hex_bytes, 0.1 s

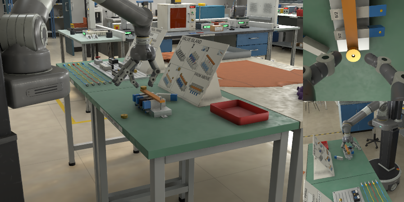R -42 389 1603, 0 100 0, -96 0 -28, 40, tips 0 -33 176, 30 124 157, 0 30 178, -30 125 157. Camera 1289, 0 29 96, 100 1 0

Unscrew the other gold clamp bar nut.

8017FE815800800800E5C8008278008008008008007D7800800800800
